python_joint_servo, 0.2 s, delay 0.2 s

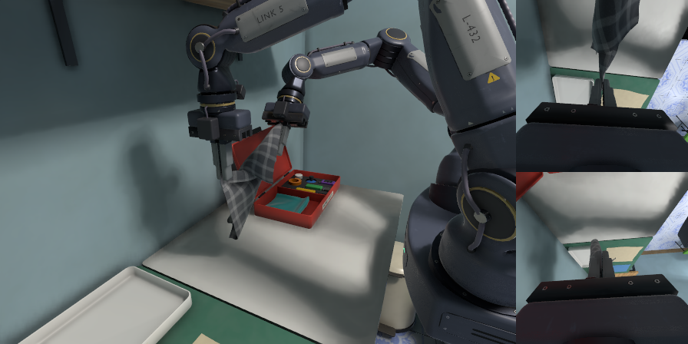R joints 19 47 57 90 -30 55 -48, 492 11 244, 0 57 -82, -100 0 0, 2. L joints -44 41 -61 84 16 71 78, 507 217 254, 0 0 -100, -100 -3 0, 3. Torso joints 536. Base. Camera 190 631 451, 47 -81 -36, -87 -49 -4
right.servo_j([0.330, 0.824, 0.990, 1.577, -0.532, 0.968, -0.846])
right.gripper.move(0.002)
left.servo_j([-0.762, 0.709, -1.066, 1.460, 0.282, 1.240, 1.353])
left.gripper.move(0.003)
torso.move(0.536)
base.move(0.000, 0.000, 0.000)

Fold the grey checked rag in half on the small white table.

right.servo_j([0.286, 0.841, 0.986, 1.474, -0.524, 1.035, -0.857])
right.gripper.move(0.000)
left.servo_j([-0.674, 0.748, -1.021, 1.308, 0.290, 1.316, 1.296])
left.gripper.move(0.006)
